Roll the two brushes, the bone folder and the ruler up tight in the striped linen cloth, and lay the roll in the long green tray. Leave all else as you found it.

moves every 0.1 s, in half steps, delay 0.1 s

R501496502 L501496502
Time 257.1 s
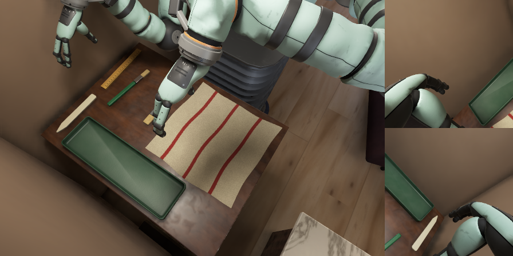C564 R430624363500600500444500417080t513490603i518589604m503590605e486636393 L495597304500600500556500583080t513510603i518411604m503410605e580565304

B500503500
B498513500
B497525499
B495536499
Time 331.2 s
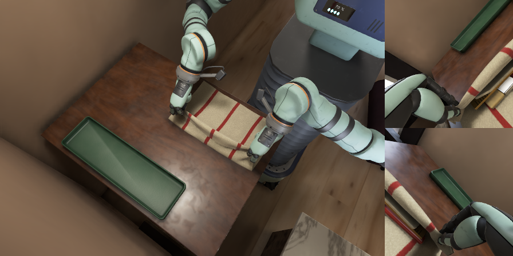C564 R497662341500600500443500418000t512533605i518539605m503539606e511642432 L547661308499600500556500583000t514467605i518458605m504463605e629638302

R508516511 L508518511
hold
hold
hold
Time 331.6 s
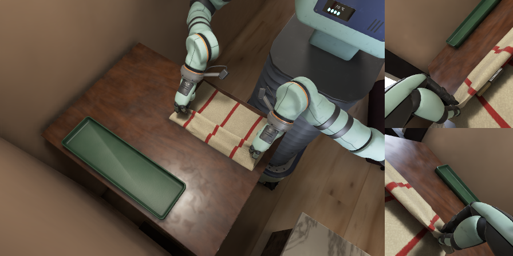C564 R498665343500600500443500418000t512533605i518539604m503539606e513642434 L548665310500600500556500583000t514467605i518458605m504463605e629639302

L504498502
hold
hold
hold
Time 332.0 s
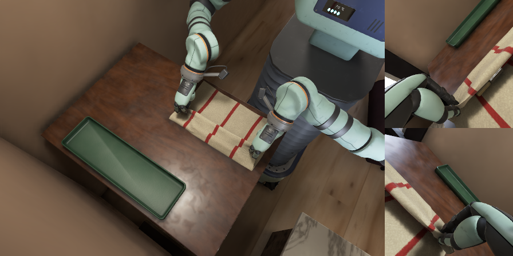C564 R498665343500600500443500418000t512533605i518539604m503539606e513642434 L549665310500600500556500583000t514467605i518458605m504463605e630639302

R504498502t504531484m502490494 L504496502t503471485m501508495
R505498504t503520490i498491495m501499497 L505496504t501481491i498511495m500500498
R506496505t501497498i500511501m500513501 L506498505t500503498i499489501m500483501
R506496505t500481500i501526502m500522500 L506498505t499519500i500480501m500473502
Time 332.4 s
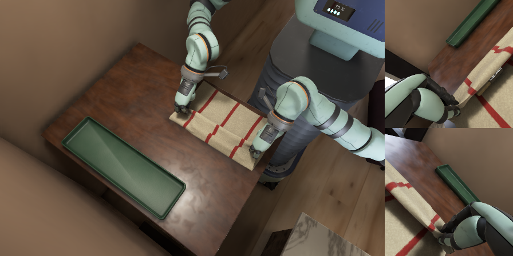C564 R499665344500600500443500418000t513533605i520539604m503540605e513642434 L549665311500600500556500583000t514467604i518457606m503462604e630639303

R506496505t500477500i497528501m500526500 L505496504t499523501i499476499m500477501
R506496507i498519499m501516499 L506496507m500484500
R514498518t500492500i498507499m501508500 L514498518t500508500i500492499
R524498533t500498500 L523498531
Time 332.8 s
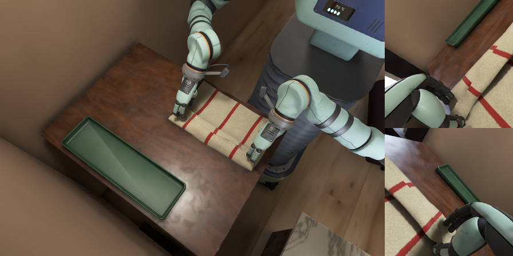C564 R500665345500600500443500418040t513513604i518566605m503565605e514642436 L550665312500600500556500583040t513487605i517434605m503435605e631641304

R537498553m500501500 L537498548e515526529
R548498568 L547498564e521534541
R551498575 L551498570e523540555
R549498569e548492568 L548498568e525538560
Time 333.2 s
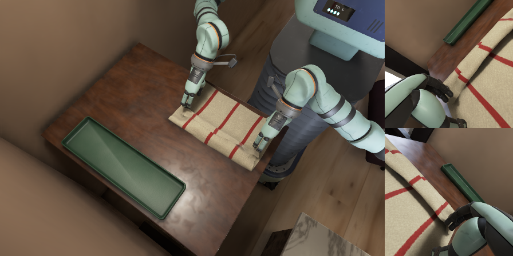C564 R510665360500600500443499418042t513512605i518567605m504566605e521641451 L560665326499600500556501583042t513488604i518433605m503433605e635648313

R534498545e591530531 L540500556e521530554
R516498518e582542499 L531500539e517520539
Re534520494 L518500519
hold
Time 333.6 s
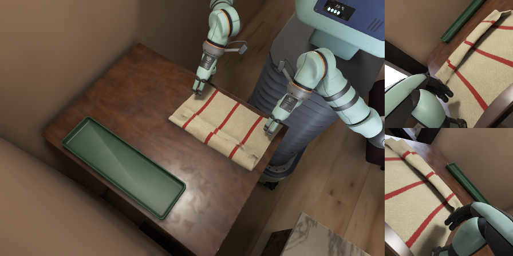C564 R514665366500600500443500418042t513512605i518567605m504566605e535645455 L566665335499600500556500583042t513488604i518433605m503433605e639653322

R500498500
hold
R504498502 L502498501
R506510505 L496510494
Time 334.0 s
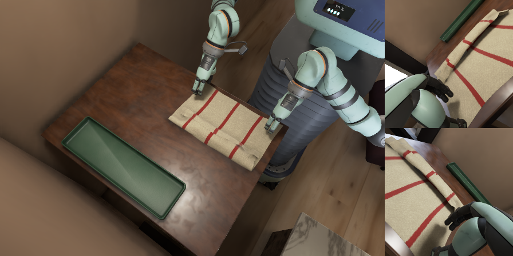C564 R514666366500600500443500418042t513512605i518567605m504566605e535645455 L566665335500600500556500583042t513488604i518433605m503433605e639653322

R507522508 L493522486
R506524505 L496524489
R504522502 L500520496
R502512501 L500512500
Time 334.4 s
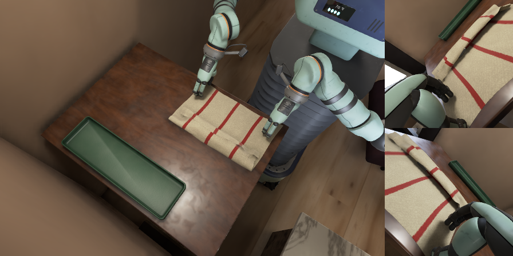C564 R515671367500600500443500418042t513512605i518567605m504566605e537645457 L565670333500600500556500583042t513488604i518433605m503433605e639651317

hold
hold
R502502501
Rt500503500i500497500m500498500 Lt500496500i500503500m500502500
R501500498t500505500i500495500m500495500 L501500498t500494500i500505500m500505500
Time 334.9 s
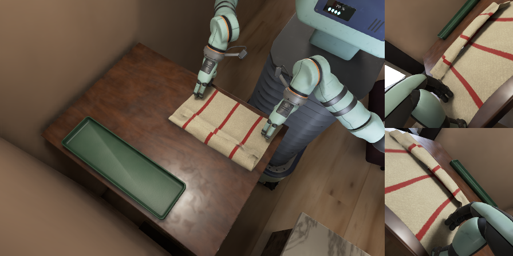C564 R515671367500600500443500418042t512512604i518567605m504566605e538645457 L564671333500600500556500583042t513488604i518434605m503433605e639650316

R497500496 L500500496
R498500495t501505500i500495500m500495500 L498500495t500495500i500505500m500505500
R498500495i500495500m500495500 L498500495t500496500i500505500m500505500
R498500495t500504500i500495500m500495500 L498500495t500496500i500505500
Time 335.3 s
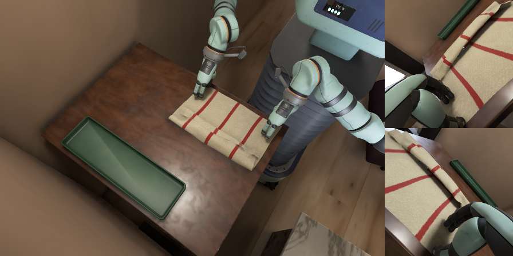C564 R514671366500600500443500418033t512516605i518562605m504561605e537645456 L564671332500600500556500583032t512484604i518439605m503439605e639650316

R498500495t500505500i500495500m500495500 L498500495t500496500i500505500m500505500
R497500496i500495500m500495500 L498500495t500495500i500505500m500505500
R497500496t500505500i500495500m500495500 L500500496t500495500i500505500
R498500495t500505500i500495500m500495500 L500500496t500495500i500505500m500505500
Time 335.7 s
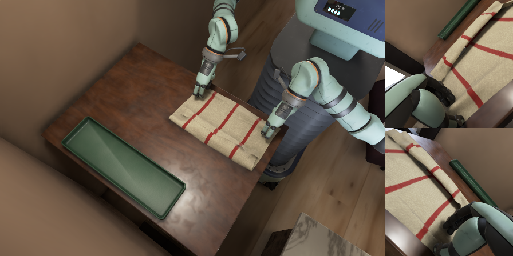C564 R514671365500600500443500418024t512519605i518556605m504555605e536646455 L563671331500600500556500583023t512481605i518444605m503445605e638650315

R498500495t500506500i500495500m500495500 L498500495t500495500i500505500m500505500e497492488
R498500495t500506500i500494500m500495500 L498500495t500495500i500505500m500505500
R496500494t500506500i500494500m500495500 L498500495t500494500i500506500m500505500
Rt500506500i500494500m500495500 Lt500494500i500506500m500505500
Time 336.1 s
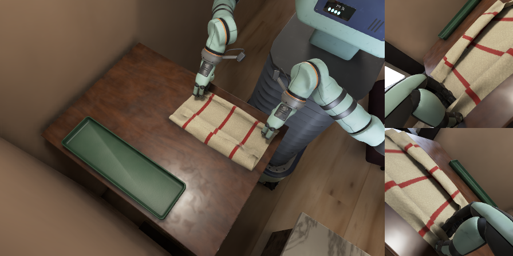C564 R513671364500600500443500418013t512524605i517550606m504549605e535646454 L562671330500600500556500583013t512476605i518450606m503450605e638648313

R497502496t501507500i500494500m500495500 L499500497t500494500i500506500m500505500
R497502496t500507500i500494500m500495500 L498502495t500493499i500506499m500505500
R497502496t500507499i500493499m500495500 L498502495t500493500i500506499m500505500
R497502496t500508499i500493498m500495500 Lt500493500i500506499m500505500
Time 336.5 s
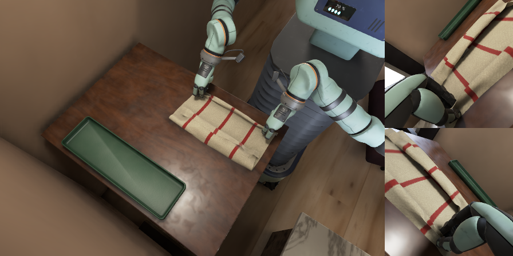C564 R512671363500600500443500418002t512529606i518544606m504543606e535646453 L562671329500600500556500583001t513471605i518457605m503456605e637648312

Rt501509498m500498499 Lt500493500m500505500
Rt502521493i499488495m500495497 Li499502499m500501499
Rt504532485i497481490m501491494 Lt501482494i498509496m501506497
Rt504535483i496480489m501489494 Lt503472487i497517492m501509495
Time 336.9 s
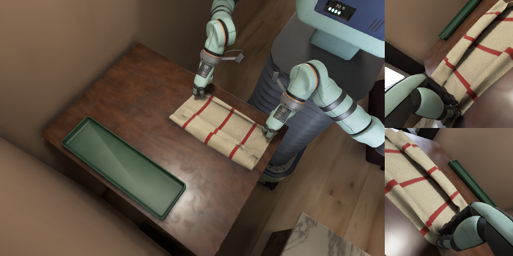C564 R512671363500600500443500418000t513530606i521540605m503542606e535646453 L562671329500600500556500583000t513469606i518458605m503459606e637648312

Rt504534483i494482490m502489494 L501502498t504466482i497522489m501512494
R500494500500500500500i496481489 L501496498
R498488499t505533483i496480489 L501488498m502510494
R497478496 L499476497
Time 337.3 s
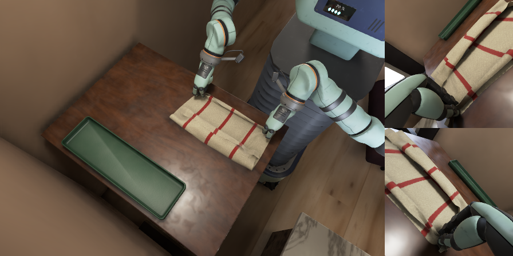C564 R512670362500600500443500418000t512532605i518540605m503540605e534647452 L561670328500600500556500583000t512467606i518459605m504461606e637648313

R496472494 L498470495
R498480495 L500480496t505467483
R501490498
hold
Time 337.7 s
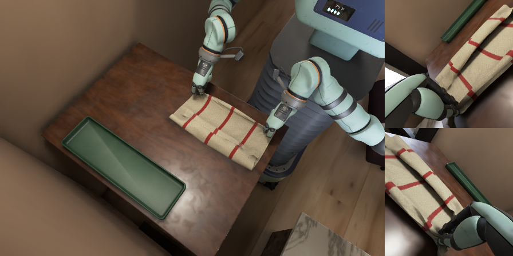C564 R511667361500600500443500418000t512532605i519541605m503540605e532647450 L561666327500600500556500583000t512467605i518459605m503461605e636649314

hold
Lt505467483m502510494
hold
L503498499
hold
Lt505467483
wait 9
R501476498 L501478498
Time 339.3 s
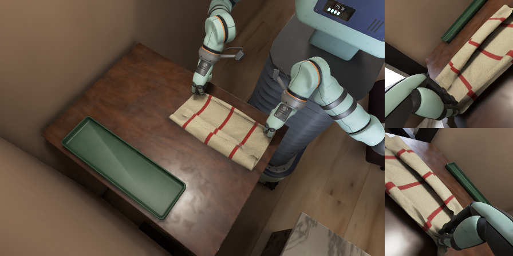C564 R511666361500600500443500418000t512532605i519541605m503540605e532647450 L561666327500600500556500583000t511466605i518459605m502461605e636648314

R497454492 L496456494e483502512
R489442477 L487446481
R478438463 L477442465
R466444449 L469448453
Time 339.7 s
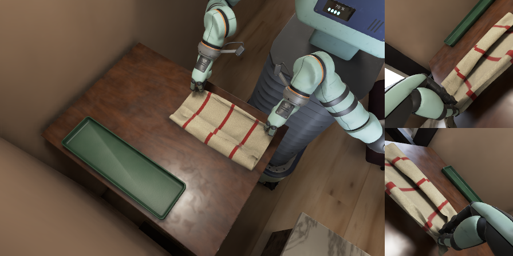C564 R509657358500600500443500418000t512532605i519541605m503540605e524648440 L558657324500600500556500583000t511466605i518459605m502461605e631648317

R461456442 L464458444e466468464
R459470437 L462472440e472456443
R458486434 L461488438e481446427
R460506435 L461506438e491444430
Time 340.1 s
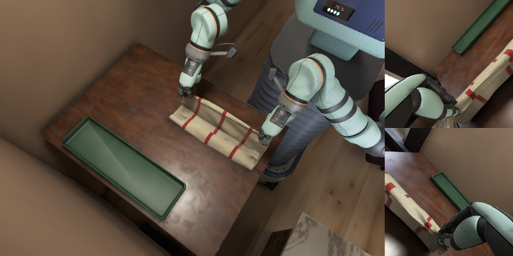C564 R500649344501600501443501418000t512532605i519541605m503540605e514645423 L549650312500600500556500583000t511466605i518459605m502461605e624639306

R460522439 L462522440
R466540449 L468538450
R475554460 L477550460
R484552473 L484546473
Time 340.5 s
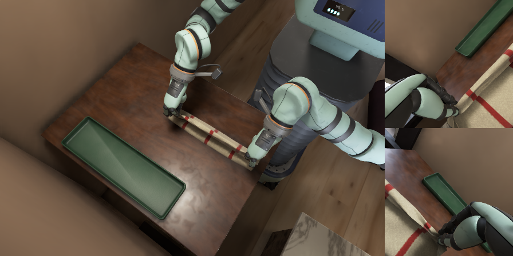C564 R491656331501600501443501418000t512532605i519541605m503540605e513645416 L541657299501600500556500583000t511466605i518459605m502461605e624632298

R492540485 L492536483
R498522495 L499520493
hold
hold
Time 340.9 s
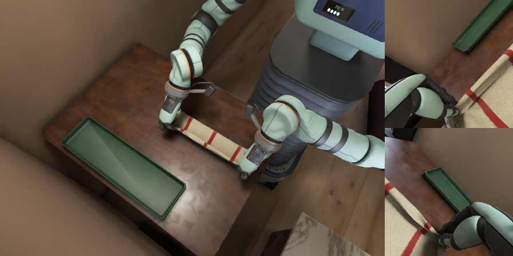C564 R489664328500600500443501418000t512532605i519541605m503540605e514645416 L539664296500600500556500583000t511466605i518459605m502461605e624632298

hold
R500500500t504532484 L503500499
R501502498t503520492i498492496m501500499 L501502498t504479491i498510495m501501498
R501500498t501494499i500517502m500519501 L501502498t502503498i500491500m501486500
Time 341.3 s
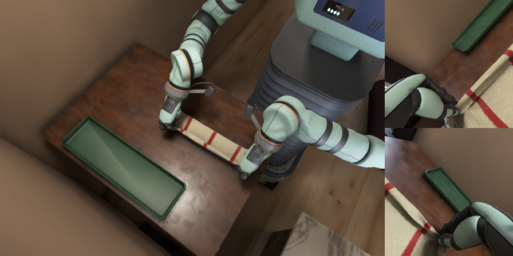C564 R489664328500600500443500418000t512532605i519541605m503540605e514646416 L539664296500600500556500583000t511466605i518459605m502461606e624632298

R499500497t500475499i500529501m500530501 L501502498t502520499i500475501m501477500
R499502497t501470499i500531499m501526500 L501502498t503524499i501477500m501477499
R501498498i499521498m501516499 L499498497t501521500i500481499
R500484496t500490499i499509499m500508499 L499482493t500509500i500493499
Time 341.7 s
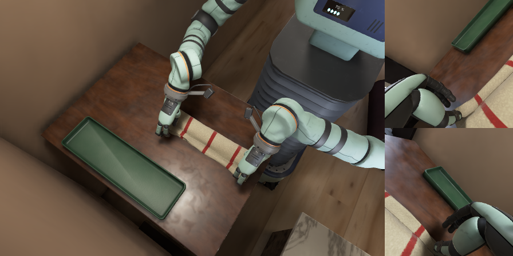C564 R488665327500600500443500418045t513511605i518569606m503568606e514645415 L538665295500600500556500583032t513483604i518437606m503438605e624632297

R504472491 L505464489e498486486
R530468488 L533454487e521492479
R559472488500498500500m500501500 L564450486e548502478
R582484490 L587454488
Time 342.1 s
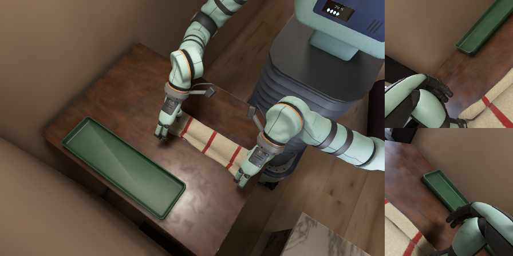C564 R492660325500600500444500417056t513505604i518574605m503573605e515646411 L542658293500600500556500583042t513488604i518433605m503433605e629631294

R595496491 L600458489
R594500493 L604462489
R587500494500498500500 L603462488
R571500495 L600464489e579492482
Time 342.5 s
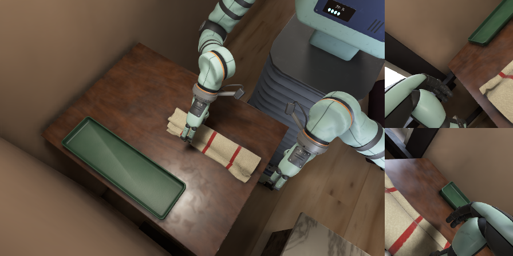C564 R514660323500600500445500417056t513505604i518574605m503573605e525651408 L567648289499600500556501583042t513488604i518433605m503433605e647633291

R550500497 L595466491e579486482
R527498499 L579470492e567486489
R508498502 L558476494
L531486499
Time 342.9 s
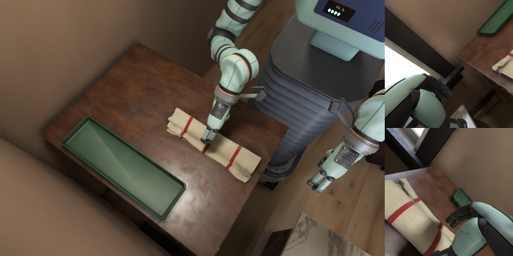C564 R521660322500600500445500417056t513505604i518574605m503573605e529653406 L583642288499600500556501583042t513488604i518433605m503433605e662630288

hold
L502498501
hold
hold
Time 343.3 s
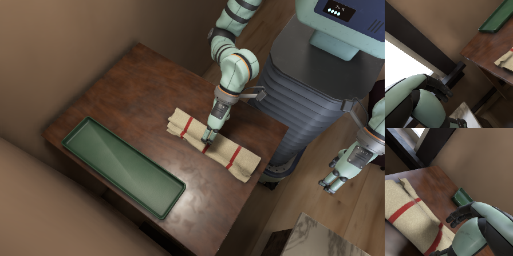C564 R521660323500600500445500417056t513505604i518574605m503573605e529653406 L585641287500600500556500583042t513488604i518433605m503433605e663630288

hold
R500510500
R496522498
R498526499
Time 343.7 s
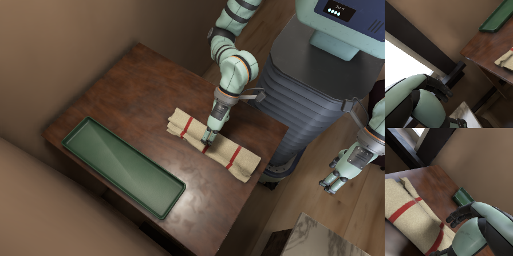C564 R520663322500600500445500417056t513505604i518574605m503573605e528653408 L585641287500600500556500583042t513488604i518433605m503433605e663630288

R500524500
R499522502
R501518503
R501510503
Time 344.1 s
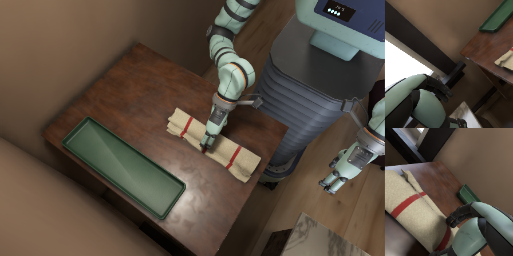C564 R520668322500600500445500417056t513505604i518574605m503573605e528653410 L585641287500600500556500583042t513488604i518433605m503433605e663630288

hold
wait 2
Rt500507500i500495500m500495500
hold
Rm500495500
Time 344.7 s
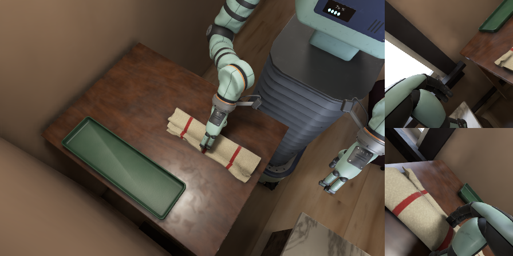C564 R520669322500600500445500417051t513508604i518571605m503571605e527653411 L585641287500600500556500583042t513488604i518433605m503433605e663630288

Rt500505500i500495500m500495500
Rt500504500i500495500m500495500
Rt500504500i500495500m500495500
Rt500504500i500495500m500495500
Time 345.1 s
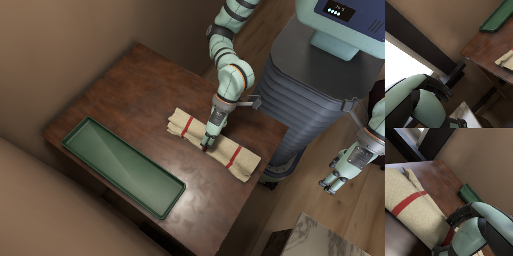C564 R520669322500600500445500417039t513514604i518566605m503565605e527653410 L585641287500600500556500583042t513488604i518433605m503433605e663630288

Ri500495500m500495500
Rt500503500i500495500m500495500
Rt500503500i500495500m500495500
Rt500503500i500494500m500495500
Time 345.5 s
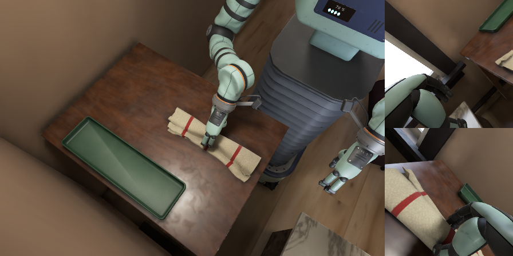C564 R520669322500600500445500417029t513517604i517559606m503559605e527653410 L585641287500600500556500583042t513488604i518433605m503433605e663630288

Rt500504500i500494500m500495500
Ri500494500m500494500
Rt500505500i500493499m500494499
Rt500501500i500492499m500494499
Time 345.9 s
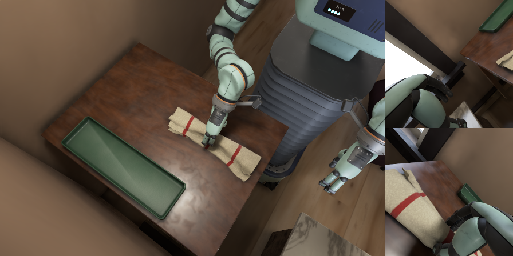C564 R520669322500600500445500417026t513517605i518556606m503555606e527653410 L585641287500600500556500583042t513488604i518433605m503433605e663630288

Ri500496499m500493499
Ri500498499
Rm500494499
Rt500509499i500495499m500497499
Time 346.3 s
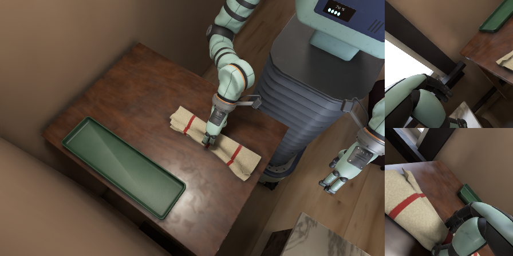C564 R520668322500600500445500417026t513514605i518554605m503552606e527653410 L585642287500600500556500583042t513488604i518433605m503433605e663630288

Rt501517496i500490497m501495497
Rt501525494i499485495m501492496
Rt502526493i499484494
hold
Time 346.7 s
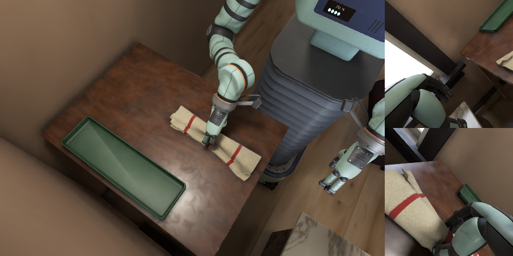C564 R520668322500600500445500417022t513516605i517552605m504550605e527653410 L585641287500600500556500583042t513488604i518433605m503433605e663630288

hold
Rm500493497
Rt502525493
Ri499484495m500492497
R501492503t502526493
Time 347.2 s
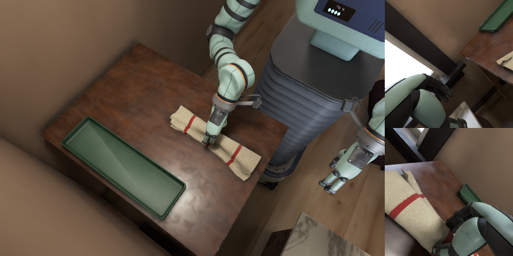C564 R520668322500600500445500417022t513516605i517552605m503550605e527653410 L585641287500600500556500583042t513488604i518433605m503433605e663630288

R499474502
R496452500t502527493i500483494m501491497
R488432501
R467432504t502527492i500482493e482488472
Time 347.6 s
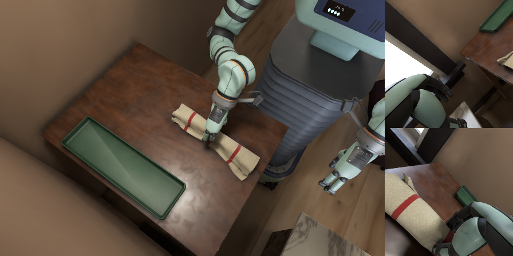C564 R519661322500600500445500417022t513517605i517552606m504551606e528653406 L585642287500600500556500583042t513488604i518433605m503433605e663630288

R437452508499500502500i500481493m500489496
R413476510497500501500
R406490512496500503500t500509499i500495499m499497499
R406496513496502503500t501518496i498490496m500494497
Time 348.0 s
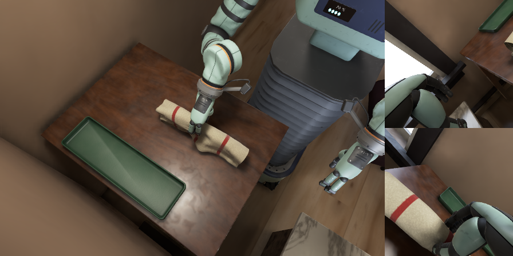C564 R504653323500600499445499417021t513517605i520551606m504551607e519648407 L585642287500600500556500583042t513488604i518433605m503433605e663630288

R406498512t502526493i497485494m500491496
R405498509496502503500t502530491i498483493m501490495
R406496507
R413496497498500504500
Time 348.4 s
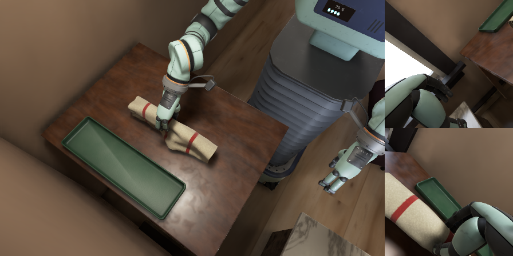C564 R483653325499600497444497417021t513517605i518551606m504550606e510642411 L585641287500600500556500583042t513488604i518433605m503433605e663630288

R424498482
R440500468
R453500454
R461502446
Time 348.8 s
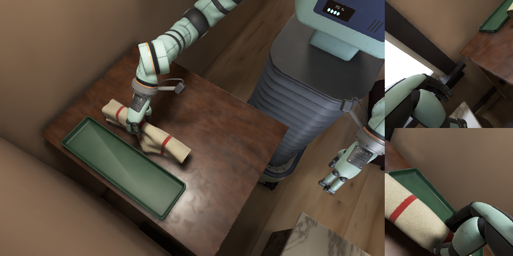C564 R465654318498600497444496417021t513517605i518551606m504551606e504636404 L585641287500600500556500583042t513488604i518433605m503433605e663630288

R467506447
R473512454
R478520461
R482524467
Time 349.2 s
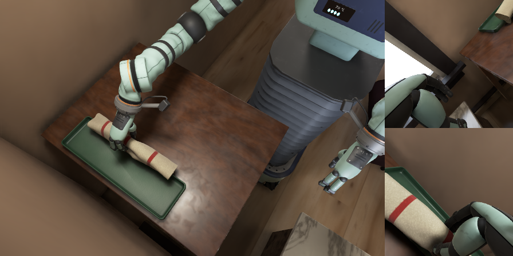C564 R458657309498600497444496417021t513517605i518551606m504551606e503632394 L585642287500600500556500583042t513488604i518433605m503433605e663630288

R485524471
R488522474
R489520477
R492520483
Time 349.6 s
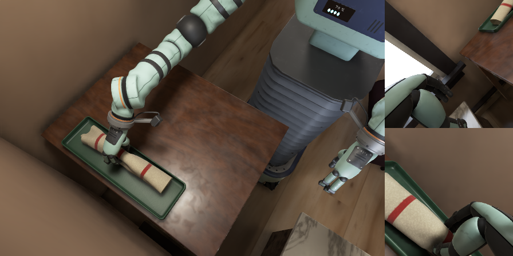C564 R454663303498600497444496417021t512517605i518551606m504551606e503629387 L585641287500600500556500583042t513488604i518433605m503433605e663630288

R495518491
R497512496
hold
hold
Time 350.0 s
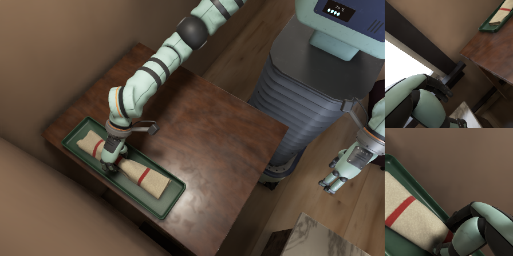C564 R453667300497600496444495417021t512517605i518551606m504550606e503628385 L585641287500600500556500583042t513488604i518433605m503433605e663630288

hold
R502500501
R502496501
hold
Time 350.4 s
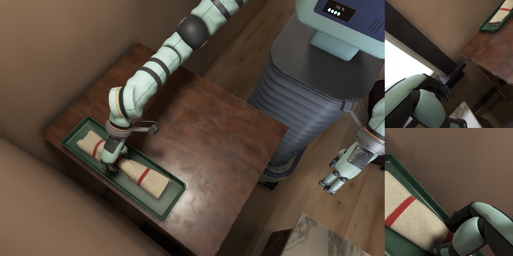C564 R453667300497600496444495417021t512516605i518551606m504550606e503628385 L585641287500600500556500583042t513488604i518433605m503433605e663630288

R501498503
hold
R502496501
R502496501
